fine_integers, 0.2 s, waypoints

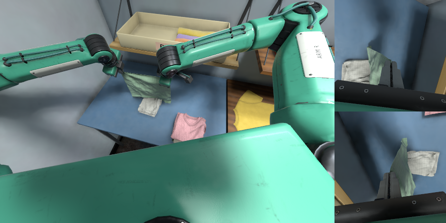R 542 -90 270, 47 -6 -88, -78 43 -45, 2. L 654 146 273, 49 -5 -87, 78 -42 46, 2. Base. Camera 121 -12 689, 49 -9 -87, -18 -98 0
54239,-9018,27045,-14343,23131,-4401,183,65390,14611,27275,23465,14698,5772,207,0,0,0

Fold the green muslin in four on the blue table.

51540,-7903,24539,-14393,23179,-4320,288,62819,15715,24735,23853,14887,5447,247,8,0,5
